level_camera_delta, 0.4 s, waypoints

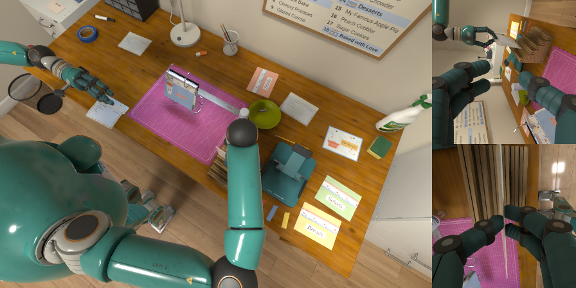R 56 683 194, 1 100 2, -59 2 -81, 0, tips 0 -7 145, 12 6 147, -12 6 146. L -365 594 381, 83 28 -47, -29 96 7, 30, tips 0 24 145, 12 -23 147, -12 -23 146. Base. Camera 948, -1 94 35, 100 1 0

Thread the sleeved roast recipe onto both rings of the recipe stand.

R450454529487522531500t500509496i500492497m500492497 L500500500500500500501t500499500i500500500m500500500
